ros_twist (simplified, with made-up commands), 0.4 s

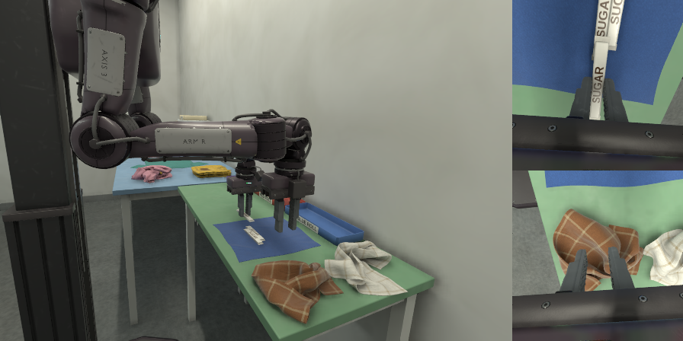R 371 -252 122, 0 0 -100, 100 -1 0, 25. L 394 31 47, 0 0 -100, -100 -3 0, 14. Base. Camera 58 -721 365, 43 88 -21, 90 -44 3

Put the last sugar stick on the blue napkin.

right_twist: {linear: {x: 0.000, y: -0.001, z: 0.000}, angular: {x: 0.00, y: 0.00, z: 0.00}}
right_gripper: {position: 0.025}
left_twist: {linear: {x: -0.007, y: -0.151, z: -0.012}, angular: {x: 0.00, y: 0.02, z: -0.05}}
left_gripper: {position: 0.011}
cmd_vel: {linear: {x: 0.000, y: 0.000}, angular: {z: 0.000}}
